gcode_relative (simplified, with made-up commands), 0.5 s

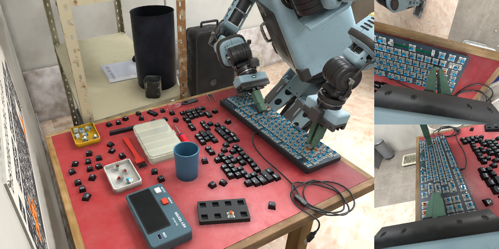R 191 312 784, -25 71 -65, 92 38 6, 0. L 107 531 795, 15 -3 -99, -37 93 -9, 6. Base. Camera 514 1259 1346, -6 -84 -54, -100 9 -2

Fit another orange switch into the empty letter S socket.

T2 G91 G1 X-3.5 Y1.4 Z-2.5 A0.1 B0.5 C0.0 S0.0
